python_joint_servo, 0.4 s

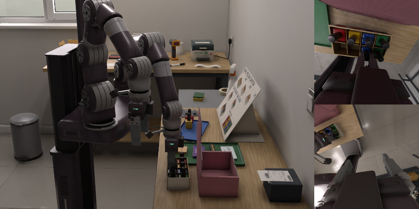R joints 41 -11 21 120 0 50 -41, 258 -360 290, 0 0 -100, 0 -100 0, 94. L joints -52 37 28 84 2 30 60, 324 -149 77, 0 -2 -100, 17 -99 2, 16. Torso joints 770. Base. Camera 558 -1494 821, -20 92 -34, 98 21 -1
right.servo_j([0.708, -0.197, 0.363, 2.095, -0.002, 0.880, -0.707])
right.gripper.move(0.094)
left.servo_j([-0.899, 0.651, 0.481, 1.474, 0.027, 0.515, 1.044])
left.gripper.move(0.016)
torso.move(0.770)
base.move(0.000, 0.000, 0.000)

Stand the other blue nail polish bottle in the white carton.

left.servo_j([-0.899, 0.652, 0.480, 1.472, 0.026, 0.517, 1.045])
left.gripper.move(0.030)
